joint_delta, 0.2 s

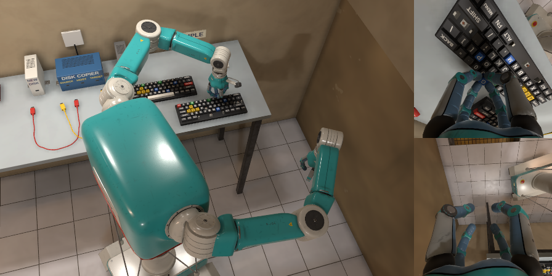R joints 74 39 -56 72 -103 98 107, 565 -211 934, 1 0 -100, -45 89 -1, 44, tips 0 -29 123, 29 0 124, 0 29 123, -29 0 123. L joints 70 64 -73 97 -93 79 -57, 485 311 875, 1 0 -100, -24 -97 0, 11, tips 0 12 123, 12 0 123, 0 -12 123, -13 0 122. Torso joints 426. Base. Camera -177 -582 2194, 32 45 -83, 86 -52 5

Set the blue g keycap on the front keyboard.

R500500500500500499500501t500500500i500500500m500500500r500500500 L484536502615486496565489t500496498i496500498m500507497r504500498 B500500500
